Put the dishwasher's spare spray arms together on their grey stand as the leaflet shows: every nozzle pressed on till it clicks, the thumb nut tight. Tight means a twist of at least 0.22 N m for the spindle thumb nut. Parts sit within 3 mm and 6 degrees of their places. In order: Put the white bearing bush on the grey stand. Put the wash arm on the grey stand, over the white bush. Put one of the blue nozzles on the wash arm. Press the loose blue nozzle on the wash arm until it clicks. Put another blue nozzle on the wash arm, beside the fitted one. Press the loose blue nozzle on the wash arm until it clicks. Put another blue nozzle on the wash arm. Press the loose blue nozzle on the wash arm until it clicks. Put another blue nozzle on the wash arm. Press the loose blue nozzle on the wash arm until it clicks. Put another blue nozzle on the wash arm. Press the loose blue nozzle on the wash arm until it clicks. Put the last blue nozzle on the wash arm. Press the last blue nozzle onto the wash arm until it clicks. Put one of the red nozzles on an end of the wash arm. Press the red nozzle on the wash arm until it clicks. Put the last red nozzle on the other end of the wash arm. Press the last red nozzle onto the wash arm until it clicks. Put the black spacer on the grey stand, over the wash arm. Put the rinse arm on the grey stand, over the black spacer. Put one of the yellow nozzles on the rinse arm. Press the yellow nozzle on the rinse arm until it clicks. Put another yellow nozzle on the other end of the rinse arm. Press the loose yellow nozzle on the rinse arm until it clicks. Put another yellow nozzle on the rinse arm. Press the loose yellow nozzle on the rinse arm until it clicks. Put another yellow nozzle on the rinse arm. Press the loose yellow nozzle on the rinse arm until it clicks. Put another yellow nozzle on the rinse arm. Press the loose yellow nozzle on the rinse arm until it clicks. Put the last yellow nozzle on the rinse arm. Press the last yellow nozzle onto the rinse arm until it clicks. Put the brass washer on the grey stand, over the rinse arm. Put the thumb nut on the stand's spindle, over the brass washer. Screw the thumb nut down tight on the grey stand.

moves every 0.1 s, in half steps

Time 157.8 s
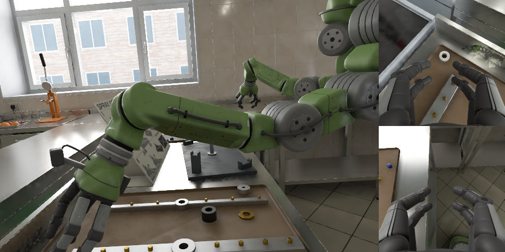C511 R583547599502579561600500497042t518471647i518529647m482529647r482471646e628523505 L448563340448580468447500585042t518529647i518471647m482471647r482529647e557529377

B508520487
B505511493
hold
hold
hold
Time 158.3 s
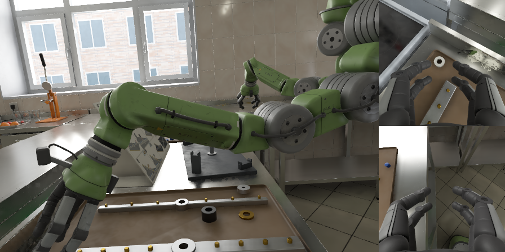C511 R584547597503580560600500495042t518471647i518529647m482529647r482471646e626523501 L444562341448579469449500586042t518529647i518471647m482471647r482529647e551529375

hold
hold
hold
hold
hold
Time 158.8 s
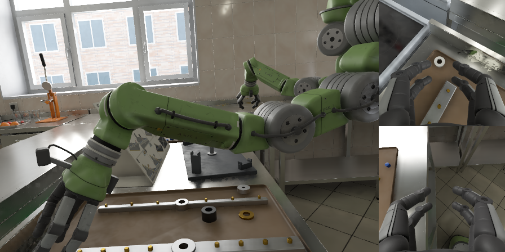C511 R584547597503580561600500495042t518471647i518529647m482529647r482471646e626523501 L444563340448579469449500586042t518529647i518471647m482471647r482529647e551529375

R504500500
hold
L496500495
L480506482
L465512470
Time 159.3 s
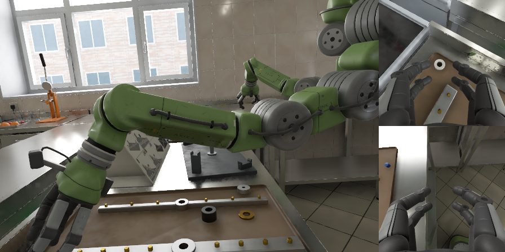C511 R584547597503580560600500495042t518471647i518529647m482529647r482471646e626523501 L441563338448579469449500586042t518529647i518471647m482471647r482529647e549527374

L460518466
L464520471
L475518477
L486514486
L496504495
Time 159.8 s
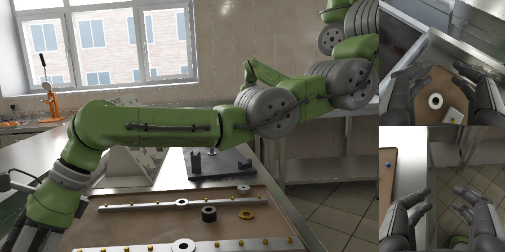C511 R584547597503580561600500495042t518471647i518529647m482529647r482471646e626523501 L433569332448580469449500586042t518529647i518471647m482471647r482529647e541520370

L500498500
hold
hold
hold
L518494504500486500500t500501500
L533490507500470500500
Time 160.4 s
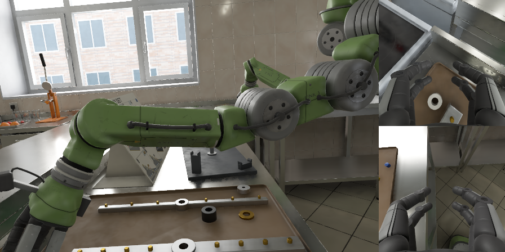C511 R584547597503580561600500495042t518471647i518529647m482529647r482471646e626523501 L435568332450580466443500582042t518529647i518471647m482471647r482529647e542521370

R503500501 L536492510500464500500
L533496509500464500500
L533500509499462498500
L531500510499462498500
L533504509500464500500
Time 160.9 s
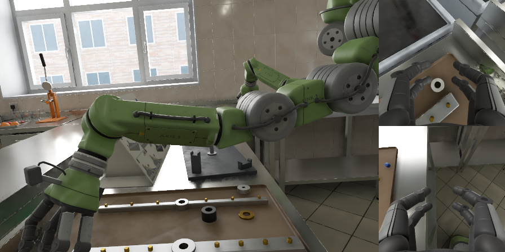C511 R584547597503580560600500495042t518471647i518529647m482529647r482471646e626523501 L444568334464580451419500558043t518530647i518471647m482471647r482529647e543523376

L533508509500470500500
L521504505499482498500
hold
hold
hold
hold
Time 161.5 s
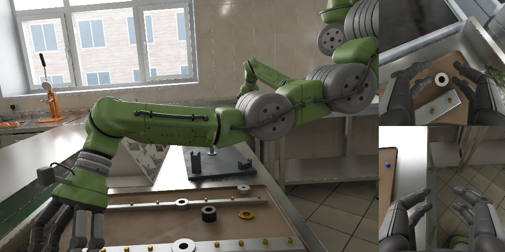C511 R584547597503580560600500495042t518471647i518529647m482529647r482471646e626523501 L448569335471580447413500549043t518530647i518471647m482471647r482529647e543523378

hold
L503500501
hold
hold
hold
L502508499
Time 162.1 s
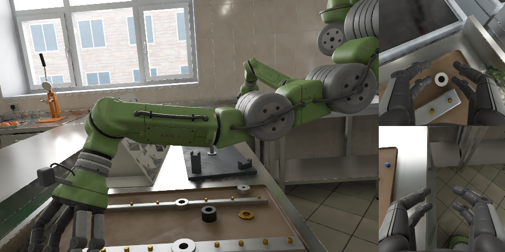C511 R584547597503580560600500495042t518471647i518529647m482529647r482471646e626523501 L448570335471580447413500549043t518530647i518471647m482471647r482529647e543523378

L502516499
L502520499
L502518499
L502514499
L502512499
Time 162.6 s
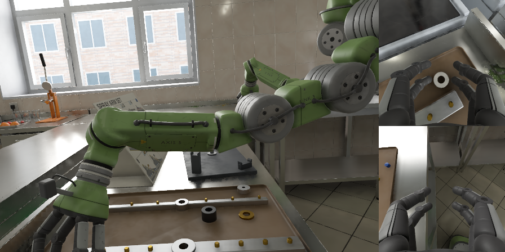C511 R584547597503580560600500495042t518471647i518529647m482529647r482471646e626523501 L447574335470580447413500549043t518530647i518471647m482471647r482528647e543524378

L504512499r500501500
L504514499
hold
hold
L504506499t500494500i500505500m500505500r500496500
L504500499m500510501
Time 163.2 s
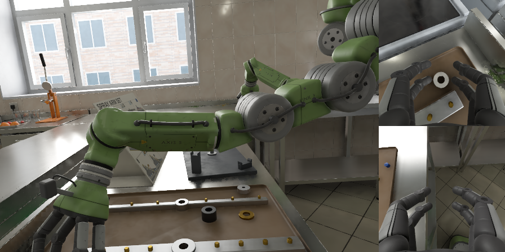C511 R584547597503580560600500495042t518471647i518529647m482529647r482471646e626523501 L447574335470580447413500549041t518529647i518471647m482471647r482529646e542524378

L504498499t500494500i500505500m500505500
Lt500494500i500506500m500505500r500496500
Li500505500m500504500r500496501
Lm500504500r500496501
Lr500495500
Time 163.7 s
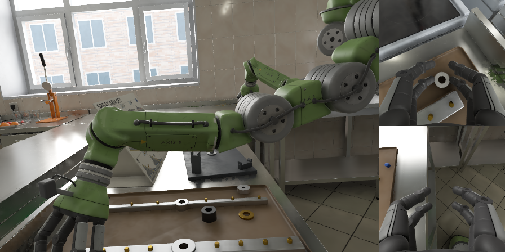C511 R584547597503580560600500495042t518471647i518529647m482529647r482471646e626523501 L447574335471580447413500549024t518519647i518480647m482478647r482523647e543524378

hold
Lm500503499r500495499
Lm500504499r500495499
Lr500494499
Lm500505499
L504494499r500493499
L504470500
L505442507m500506498r500493498
L517426528500504500500m500507498r500492498
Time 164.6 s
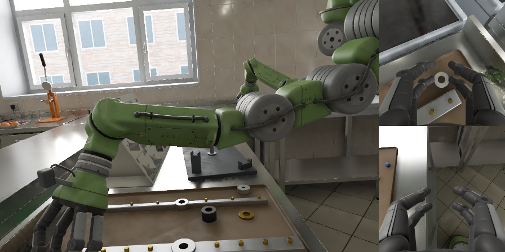C511 R584547597503580561600500495042t518471647i518529647m482529647r482471646e626523501 L448568335470580447413500549023t518519647i518480647m482478647r482522648e543523378

L530424553500510500500
L541432570500516500500m500508498
L547442581500518500500m500509497r500492497
L551454586499522498500r500491497
L552462589499524498500m500510497
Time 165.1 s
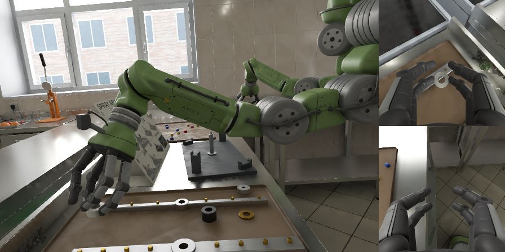C511 R584547597503580560600500495042t518471647i518529647m482529647r482471646e626523501 L458551355462579453422499562023t518519647i518480647m482478647r482521647e555528385

L553468591499524498500m500510497
L554472593499524498500
L555476595501524497500m500511497r500490497
L555480595501524497500
L556484592499524498500
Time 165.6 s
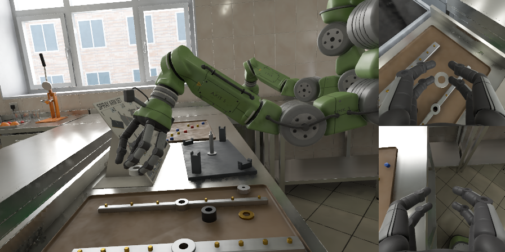C511 R584547597503580560600500495042t518471647i518529647m482529647r482471646e626523501 L472544380452579462438500579023t518519647i518480647m482478647r482521647e569532393

L556486592500524500500m500512496r500489496
L556488594502524499500
L556490594501524497500m500513496
L556492592501524497500r500488496
L556492594501524497500m500513496
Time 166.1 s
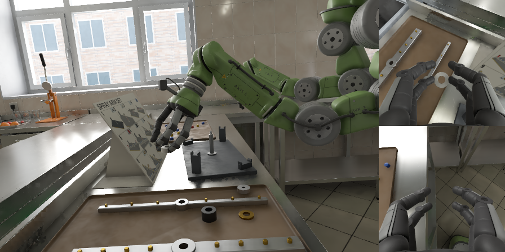C511 R584547597503580560600500495042t518471647i518529647m482529647r482471646e626523501 L487541406445579474458500591023t518519647i518480647m482478647r482521647e581534398

L556494594499522498500m500514496
L556496594500522500500m500514495
L558498594502522499500r500487496
L558498594502522499500m500515495
L558500594501520497500
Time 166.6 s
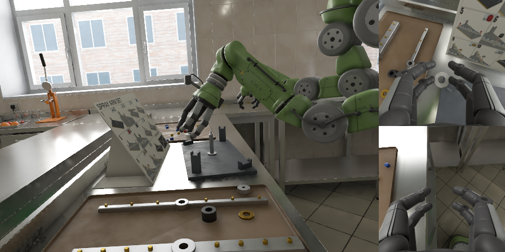C511 R584547597503580560600500495042t518471647i518529647m482529647r482471646e626523501 L503540432440579486477500597023t518519647i518480647m482479647r482521647e589535403

L558502592499520498500m500515495r500486496
L556504592500520500500
L558504592502518499500m500516495
L558506592502518499500r500485495
L558508592502518499500
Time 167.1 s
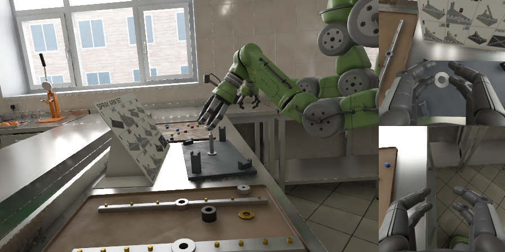C511 R584547597503580560600500495042t518471647i518529647m482529647r482471646e626523501 L518541458439579496494501600023t518519647i518480647m482479647r482522647e594534409

L556510586502516499500m500516495r500484495
L551512579502514499500
L543514565502510499500m500517495
L532514546502506499500r500483495
L518510521502504499500m500517494r500483494
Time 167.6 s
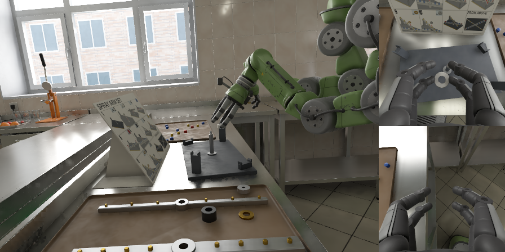C511 R584547597503580560600500495042t518471647i518529647m482529647r482471646e626523501 L530544478439579502504501600023t518519647i518480647m482479647r482522647e596534416

L506502504
Lm500518494r500482494
hold
Lm500518493
Lr500481494
Lr500481493
L500498496m500519493
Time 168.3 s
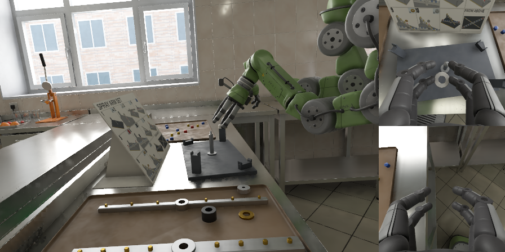C511 R584547597503580560600500495042t518471647i518529647m482529647r482471646e626523501 L531545480439580503506500600023t518519647i518480647m482479647r482521647e596534417

Lr500480493
hold
hold
L481498505r500479493
L458500513m500519492r500479492
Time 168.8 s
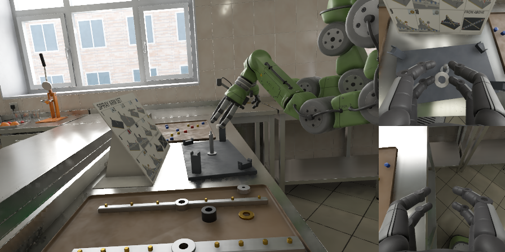C511 R584547597503580560600500495042t518471647i518529647m482529647r482471646e626523501 L529545480439580503506500600023t518519647i518480647m482479647r482521647e595534417

L452500516
L458502513m500520492r500478492
L473504508
L489506500
L499508498
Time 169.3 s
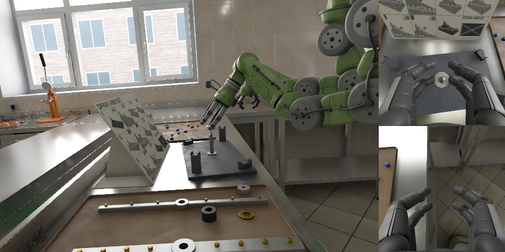C511 R584547597503580560600500495042t518471647i518529647m482529647r482471646e626523501 L520546483440580503505500600023t518519647i518480647m482479647r482521647e590533422

L501510497
L501514497m500521492r500477491
L501518497
L501522497
L501524497
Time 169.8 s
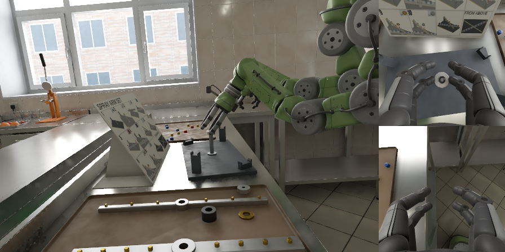C511 R584547597503580560600500495042t518471647i518529647m482529647r482471646e626523501 L520552483440580503506500600023t518519647i518480647m482479647r482521647e591535420

L501532497r500476491
L501542497m500522492
L501548497
L501548497
L501544497m500522491r500476490
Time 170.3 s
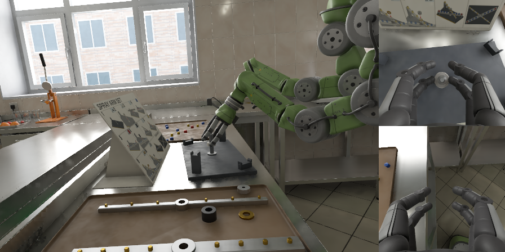C511 R584547597503580560600500495042t518471647i518529647m482529647r482471646e626523501 L520564483440580503505500600023t518519647i518480647m482479647r482521647e592540418

L503538497m500523491r500475490
L503530497
L500520496
L500512496
L501506497
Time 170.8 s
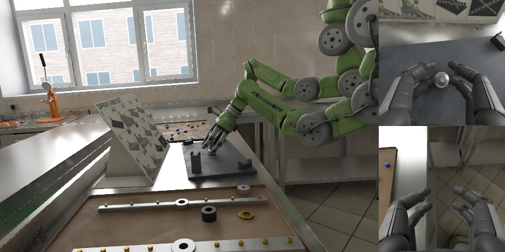C511 R584547597503580560600500495042t518471647i518529647m482529647r482471646e626523501 L520570483439580503505500600023t518519647i518480647m482479647r482521647e593543417

Lm500524491r500474490
Lm500524490
hold
Lr500474489
Lt500503500i500498500m500522491r500476490
Lt500508500i500492500m500516492r500482492
L500498496t500513500i500487500m500509494r500489494
Lt500515500i500485500m500503495r500496495
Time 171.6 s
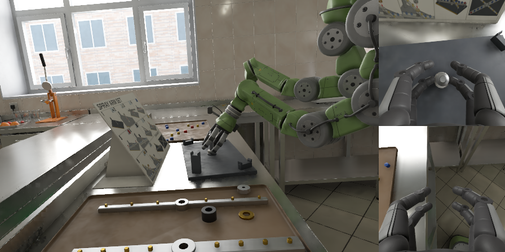C511 R584547597503580560600500495042t518471647i518529647m482529647r482471646e626523501 L520570483440580503506500600036t518527647i518474647m482479646r482522646e593543416

L501490497m500499497r500498496
L501466497m500497498r500500497
L503438497m500494500r500502499
L501416497m500492501r500505500
L497404493499500498500m500489503r500507501
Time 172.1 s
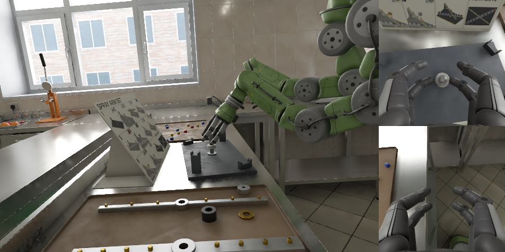C511 R584547597503580560600500495042t518471647i518529647m482529647r482471646e626523501 L520559483439579504506500600057t518537647i518464647m482474643r482524643e592539419

L484414468498500494500m500490503r500511503
L471432438498498490500r500510503
L463456413499498485500m500496501
L461474401500498483500
L464490396498498484500
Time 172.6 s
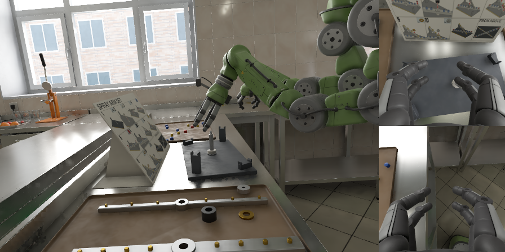C511 R584547597503580560600500495042t518471647i518529647m482529647r482471646e626523501 L513543469446584503505500600057t518537647i518464647m482464646r482536646e587531414

L465498396498498484500
L468504397498498484500
L470506396498498484500
L472510395498498484500
L472512397499498485500
